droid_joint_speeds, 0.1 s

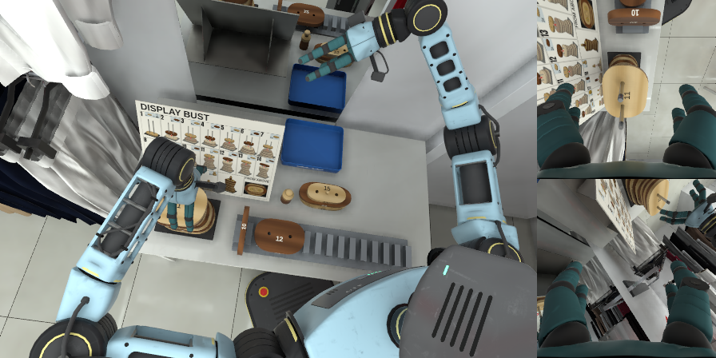R joints 85 32 -46 75 101 -84 -73, 585 -84 475, 23 74 -64, -52 65 56, 112, tips 19 -66 131, 19 66 131, -19 66 131, -19 -66 131. L joints 112 64 -101 111 102 -94 18, 437 269 295, 0 -1 -100, -88 48 0, 112, tips 18 74 126, 19 -75 126, -19 -74 126, -19 74 126. Torso joints 730. Base. Camera 203 226 1006, 28 -20 -94, -35 -93 9

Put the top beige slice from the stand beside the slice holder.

[0.00, 0.01, 0.01, 0.01, 0.00, 0.00, 0.00, 0.00, 0.000, 0.000, 0.000, 0.000, 0.000, 0.000, 0.000, 0.000, 0.000, 0.000, 0.000, 0.000, -0.05, 0.01, 0.03, -0.20, -0.05, -0.03, -0.20, 0.00, 0.000, 0.000, 0.000, 0.000, 0.000, 0.000, 0.000, 0.000, 0.000, 0.000, 0.000, 0.000, 0.000, 0.000, 0.000, 0.00]
